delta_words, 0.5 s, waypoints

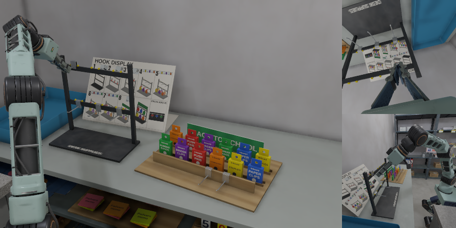R -417 458 1391, 30 70 65, -92 2 40, 2. Base. Camera 780, 0 43 90, 100 1 0

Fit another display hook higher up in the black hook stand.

R right 2 down 19 away 2 tipleft 1 close 2 B500500500
